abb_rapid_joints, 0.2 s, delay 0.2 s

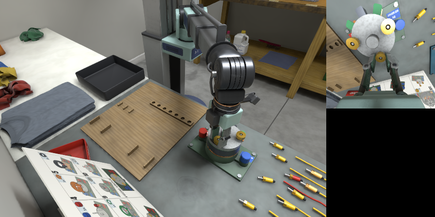R joints 47 99 197 197 0 -99 64, 619 -621 121, -1 0 -100, 93 -37 -1, 26. Torso joints 546. Camera 762 -977 581, -53 51 -68, 73 68 -6
MoveAbsJ [47.5,98.9,197.0,197.0,-0.1,-99.2,64.1], vmax, fine, tool0;
g_MoveTo 25.9;
Set_torso [546.4];

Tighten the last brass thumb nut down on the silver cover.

MoveAbsJ [47.5,99.1,197.2,197.2,-0.1,-99.4,64.3], vmax, fine, tool0;
g_MoveTo 40.9;
